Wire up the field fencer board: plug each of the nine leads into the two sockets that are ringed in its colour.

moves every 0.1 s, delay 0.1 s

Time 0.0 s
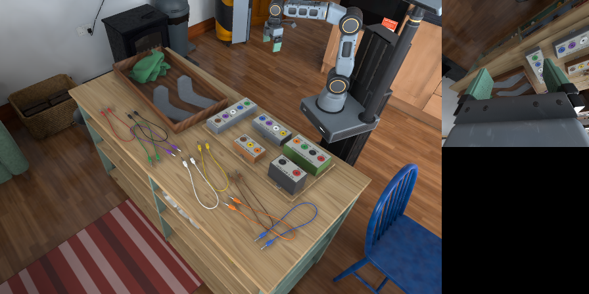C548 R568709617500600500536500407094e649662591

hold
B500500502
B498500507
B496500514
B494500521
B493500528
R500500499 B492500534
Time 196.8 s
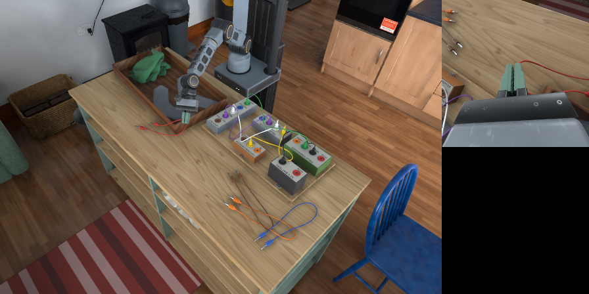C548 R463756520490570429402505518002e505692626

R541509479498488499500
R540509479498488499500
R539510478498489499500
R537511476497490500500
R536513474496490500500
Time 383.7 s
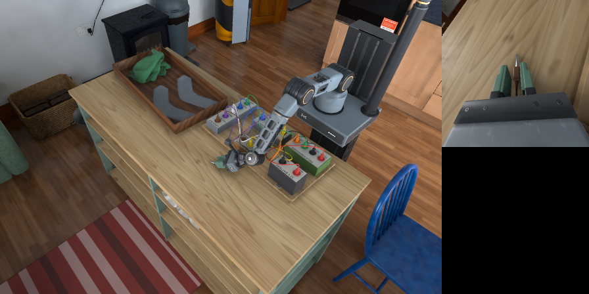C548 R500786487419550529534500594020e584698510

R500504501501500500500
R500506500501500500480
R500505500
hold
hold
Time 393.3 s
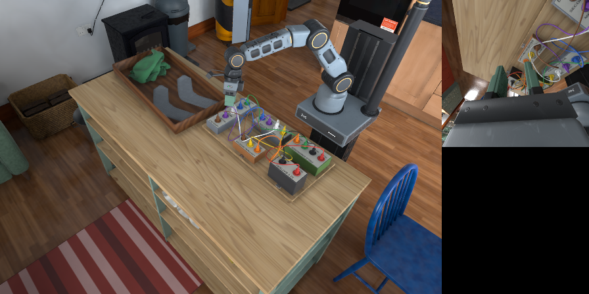C548 R513714510494598480521521596034e596655546

hold
hold
hold
hold
hold
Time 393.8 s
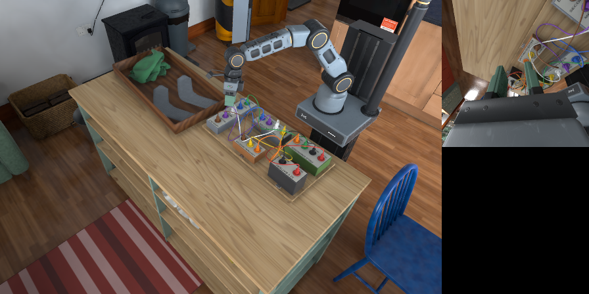C548 R513714510494598480521521596034e596655546

done
